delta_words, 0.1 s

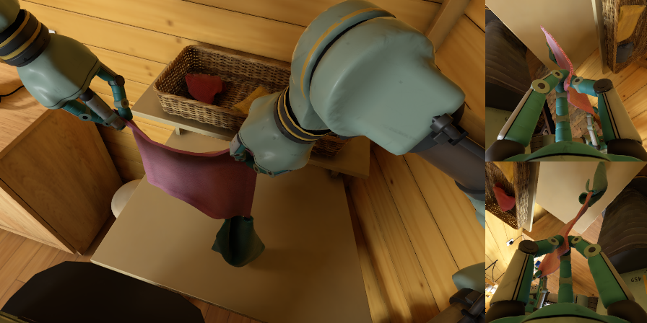R 36 330 268, -24 90 37, -36 27 -89, 0, tips 0 -12 146, 5 3 149, -4 1 148. L -168 331 331, 42 89 16, 23 -28 93, 4, tips 0 9 144, 11 4 149, 8 -5 144. Base. Camera 874, 6 79 61, 100 -7 0

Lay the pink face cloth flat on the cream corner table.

R left 6 down 2 near 18 tipaway 3 cw 1 tipright 8 open 57t500534475i456475450m542477451 L left 8 down 2 near 17 tipaway 5 ccw 1 tipleft 4 open 52t500471479i451518450m530527458 B500500500
